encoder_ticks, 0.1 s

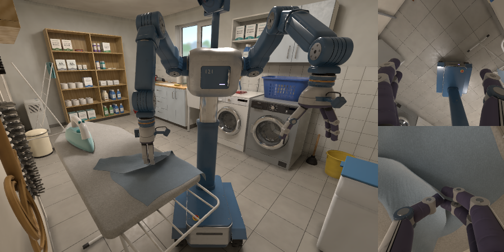R joints 125 12 93 -11 -31 -5, 562 -290 937, 0 1 -100, 100 9 0, 0, tips 0 -4 143, 12 9 146, -12 5 145. L joints 129 0 67 0 -61 90, 659 225 1089, 0 0 -100, 0 -100 0, 126, tips 0 75 145, 12 -74 147, -12 -74 147. Torso joints 817. Camera 1152 -136 1296, -94 -1 -34, -1 100 0
3472,2182,3107,1919,1697,1990,0,0,-4,143,12,9,146,-12,5,145,3515,2048,2809,2048,1352,3073,126,0,75,145,12,-74,147,-12,-74,147,817

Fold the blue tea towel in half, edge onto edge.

3457,2144,3086,1976,1692,1874,0,0,2,140,12,4,144,-12,4,145,3515,2048,2808,2048,1352,3072,126,0,75,145,12,-74,147,-12,-74,147,817
